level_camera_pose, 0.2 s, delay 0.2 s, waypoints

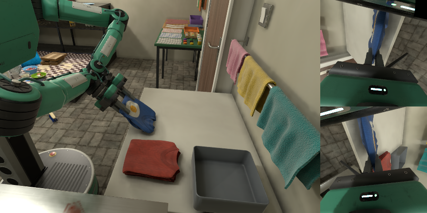R -134 472 665, 73 68 -7, 67 -74 -7, 8. L -124 471 775, 74 67 -8, -67 74 7, 9. Base. Camera 571, 1 55 84, 100 -3 0
R467618416573568493567426493008 L469618444574567492433574507009 B500500500

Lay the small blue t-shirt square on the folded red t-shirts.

R472608416562578493578438492006 L474608444563578493423563508006 B500501500
